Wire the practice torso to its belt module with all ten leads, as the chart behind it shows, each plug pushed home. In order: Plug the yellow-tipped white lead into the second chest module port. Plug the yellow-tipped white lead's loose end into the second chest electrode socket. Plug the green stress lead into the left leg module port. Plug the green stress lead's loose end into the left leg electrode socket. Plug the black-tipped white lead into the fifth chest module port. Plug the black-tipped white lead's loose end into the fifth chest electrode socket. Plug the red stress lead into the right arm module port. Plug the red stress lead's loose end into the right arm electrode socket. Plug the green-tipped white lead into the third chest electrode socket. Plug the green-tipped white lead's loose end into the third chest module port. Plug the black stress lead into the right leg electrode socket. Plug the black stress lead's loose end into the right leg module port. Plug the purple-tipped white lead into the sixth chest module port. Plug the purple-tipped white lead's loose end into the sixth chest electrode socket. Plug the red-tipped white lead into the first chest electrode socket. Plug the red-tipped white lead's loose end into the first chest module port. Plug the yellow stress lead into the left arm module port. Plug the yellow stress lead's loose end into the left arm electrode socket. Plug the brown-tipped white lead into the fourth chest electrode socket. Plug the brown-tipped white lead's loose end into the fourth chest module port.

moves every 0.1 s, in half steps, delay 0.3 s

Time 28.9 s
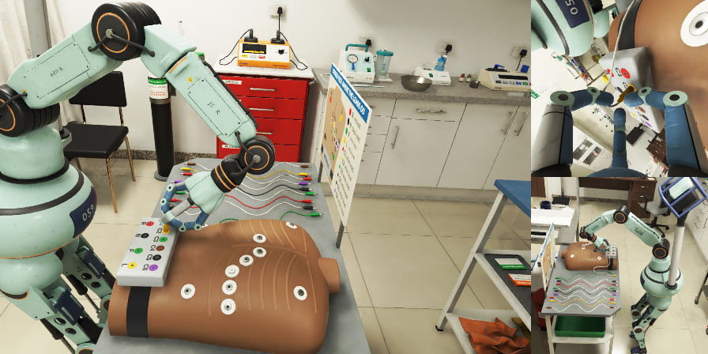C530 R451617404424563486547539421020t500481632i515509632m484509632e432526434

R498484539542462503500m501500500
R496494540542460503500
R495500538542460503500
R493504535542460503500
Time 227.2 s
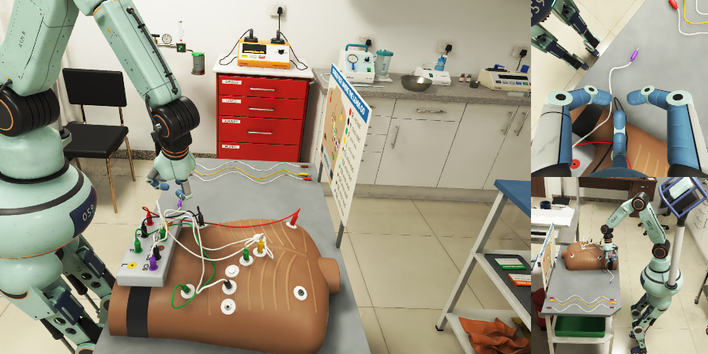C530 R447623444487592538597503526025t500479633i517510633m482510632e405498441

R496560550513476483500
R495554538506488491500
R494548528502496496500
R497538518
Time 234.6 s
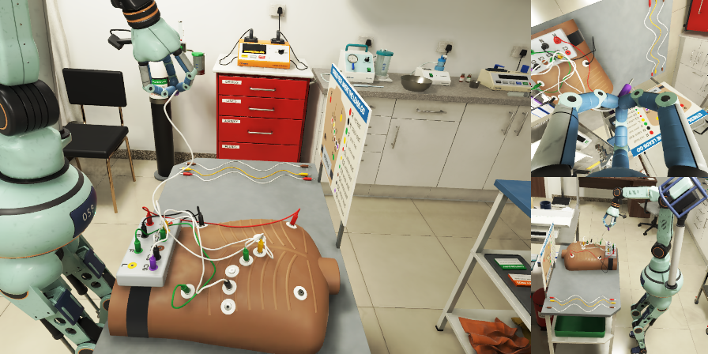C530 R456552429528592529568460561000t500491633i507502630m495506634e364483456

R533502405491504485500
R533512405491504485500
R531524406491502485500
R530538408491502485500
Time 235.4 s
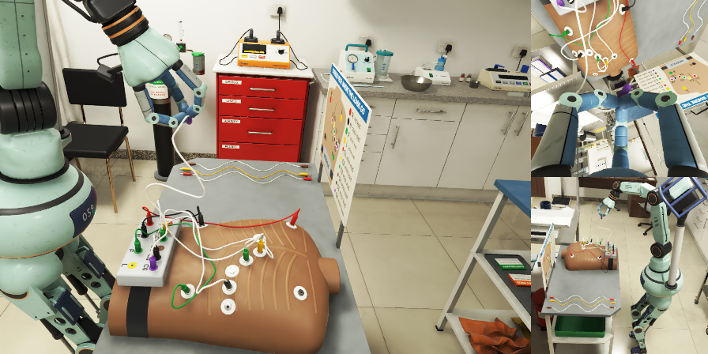C530 R470553388549586516560454565000t500491632i507502630m495506634e379486441

R525576433492502486500
R524582436493502488500
R524586443493502488500
R522588449494504490500
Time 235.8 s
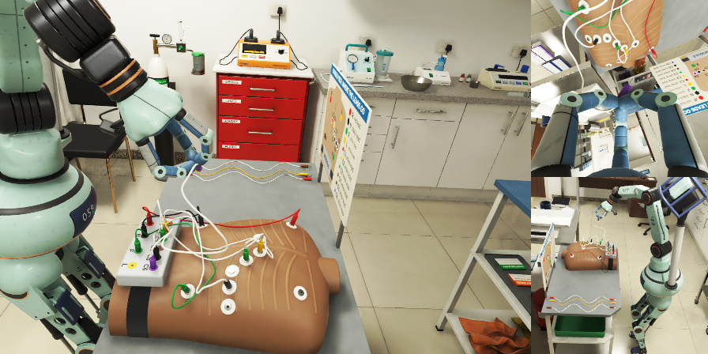C530 R476566371557581511557451566000t500491632i507502630m495506634e386491430

R519592455494504490500
R520596460495502491500
R519598467496502493500
R519596474
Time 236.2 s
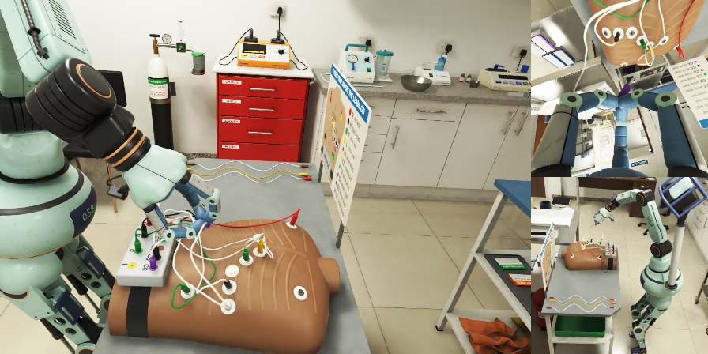C530 R481585358564577507554450568000t500491632i507502630m495506634e393499418

R517588485
R515582493
R510568501
R509556506i494498496m510490491
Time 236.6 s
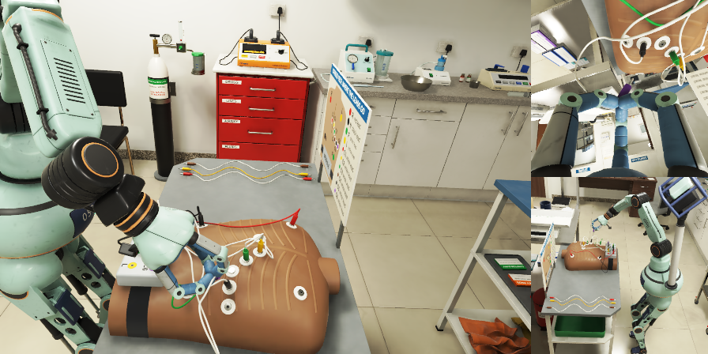C530 R485605350566575505552449569000t500491632i507502630m495506634e400509407

R507540512t500507496i495499497m509491492
R504528514t500506496
R502514511
hold
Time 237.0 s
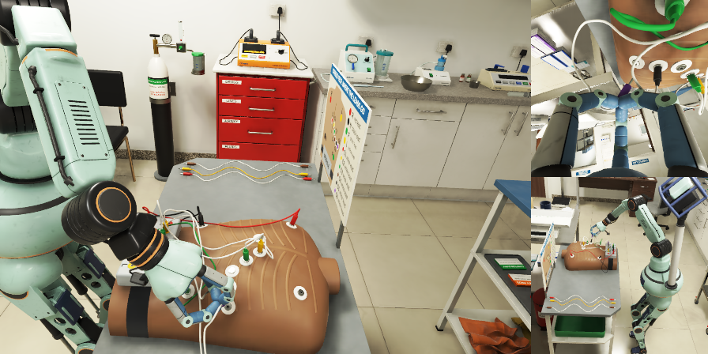C530 R487619351566575505552449569000t500491632i507502630m495506634e405517402

R500500500
hold
hold
R497506499501502497500
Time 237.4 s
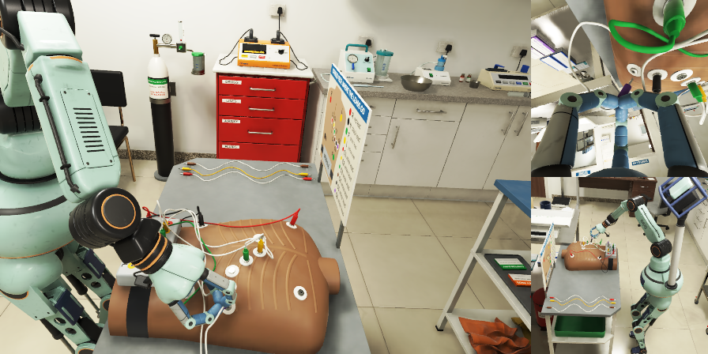C530 R487622352566575504552449569000t500491633i507502630m495506634e407518402

R496510498503504493500
R496508498
hold
hold
hold
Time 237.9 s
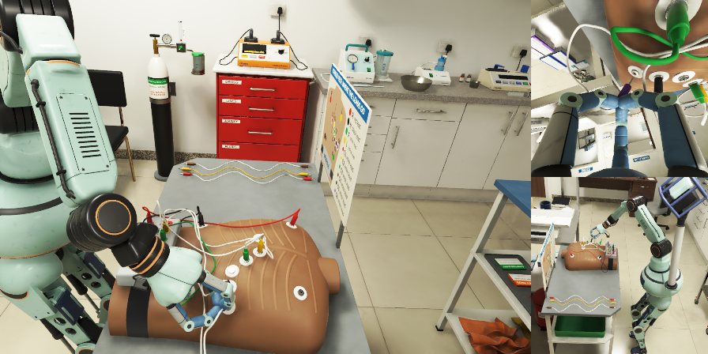C530 R487623352569573504552447567000t500491633i507502630m495506634e407518401

hold
R498502501
R498502504501498502500
R494504506502498503500
R493504504502496503500
R496504505
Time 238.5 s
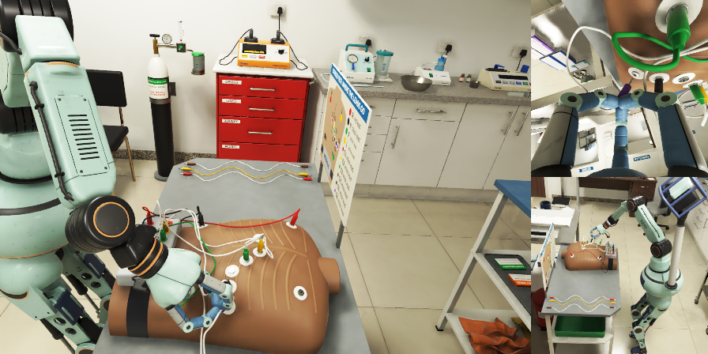C530 R486624352569573504552447567000t500491633i507502630m495506634e407519401

R502504503
R506502501
R507502500
R507502500
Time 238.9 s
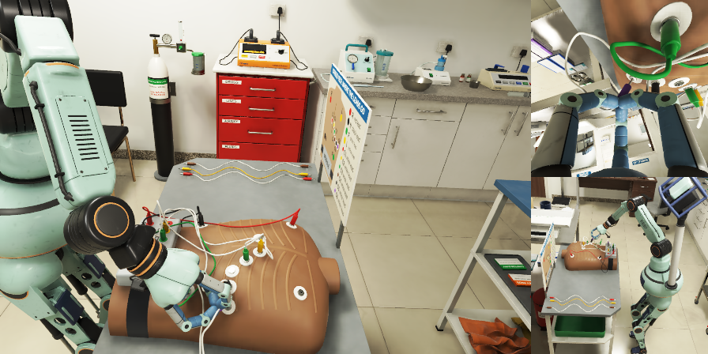C530 R485625353567574507551447568000t500491633i507502630m495506634e407519401

R507502500
R506502501
R506502501
Rt500507496
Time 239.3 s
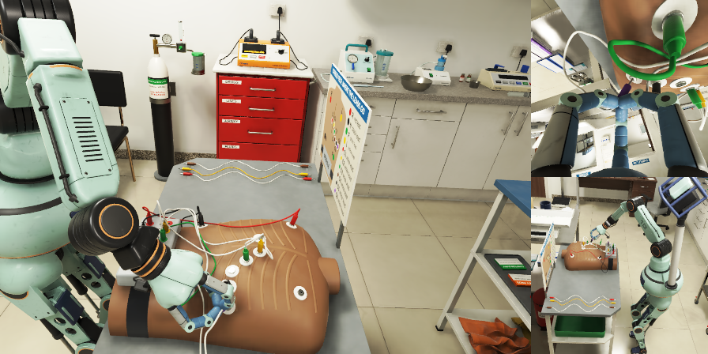C530 R487625353567574507551447568000t500491633i507502630m495506634e407520401

R502504503t500508495i493498496m511490490
R500504504i493498495m512490489
R499504506t500509494i492497494
R498506508
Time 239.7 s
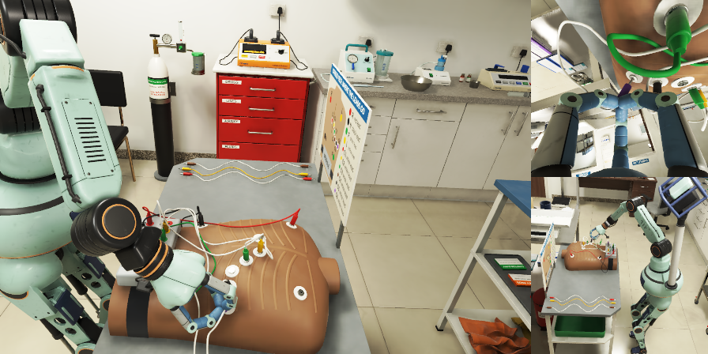C530 R488625353567574507551447568000t500491633i507502630m495506634e408520401

R498508508
R498508508
hold
hold
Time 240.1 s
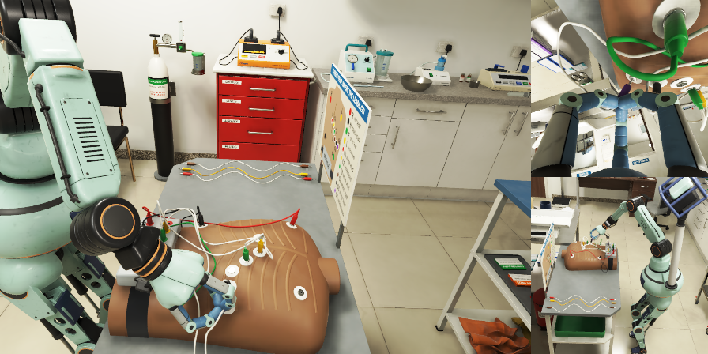C530 R487625353567574506552447568000t500491632i507502630m495506634e408520401

hold
R502502503
R499498498
R499494494
R499490491t500507495i494498496m511490490
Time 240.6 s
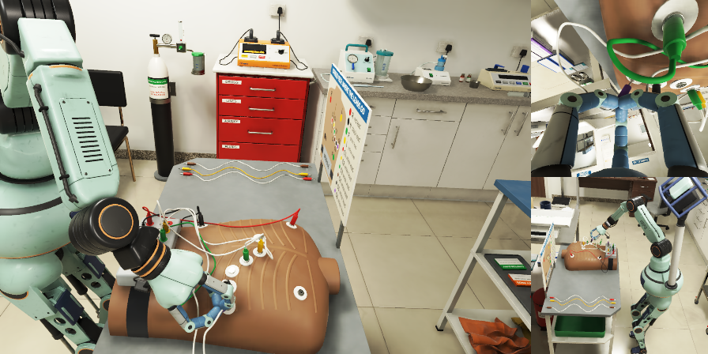C530 R487625353567574506552447568000t500491632i507502630m495506634e407519401

R500492493t500506496i495499497m509491492
hold
hold
hold
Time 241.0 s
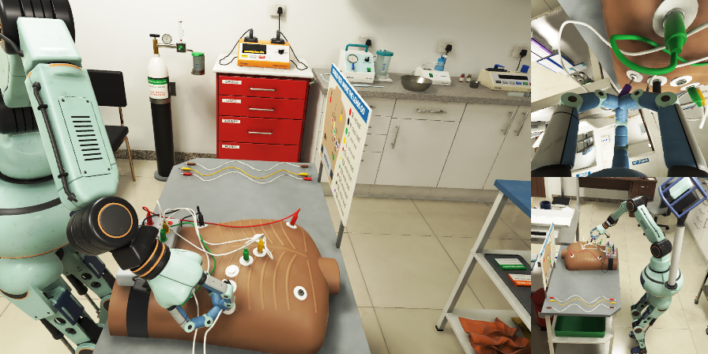C530 R487624353567574507551447568000t500491632i507502630m495507634e407519400

hold
R498500501
R495500503499500503500
R490500504
R491500505498498501500
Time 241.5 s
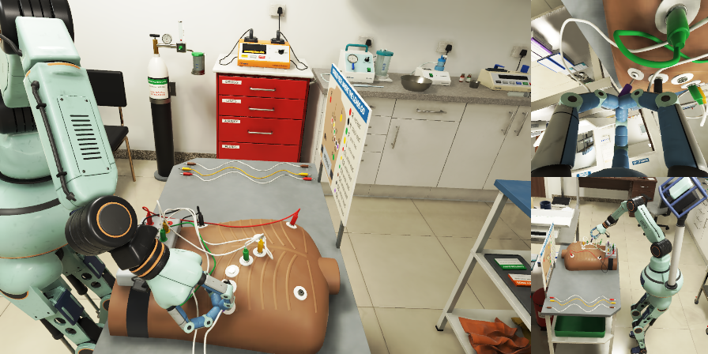C530 R487624352567574507551447568000t500491632i507502630m495506634e407519400

hold
R501502502
R506504501
R507504500
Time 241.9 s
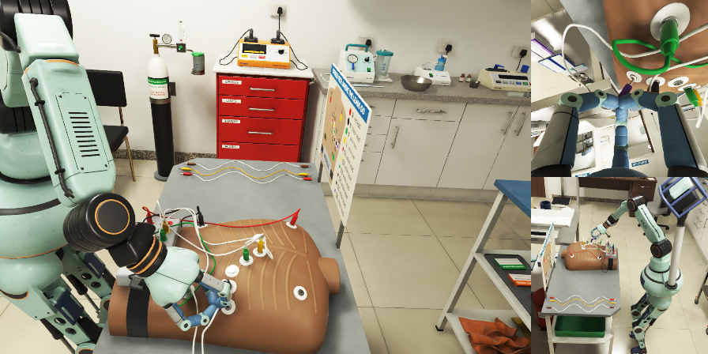C530 R485624353566575506552449569000t500491632i507502630m495506634e406518401

R507502500
R506502501
R506502501
R506502501
